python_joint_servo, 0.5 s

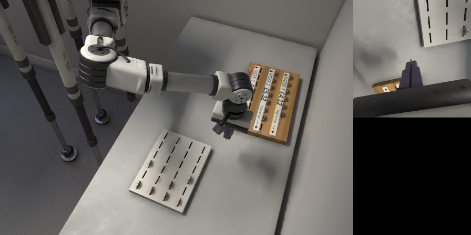R joints 60 106 -102 100 -76 76 117, 746 -108 100, -1 0 -100, -99 -15 1, 1. Torso joints 609. Base. Camera 897 -682 978, -30 51 -81, 86 51 0
arm.servo_j([1.055, 1.846, -1.774, 1.737, -1.320, 1.335, 2.046])
arm.gripper.move(0.001)
torso.move(0.609)
base.move(0.000, 0.000, 0.000)

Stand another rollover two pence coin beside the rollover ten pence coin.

arm.servo_j([0.738, 1.795, -1.813, 1.547, -1.331, 1.336, 2.155])
arm.gripper.move(0.000)
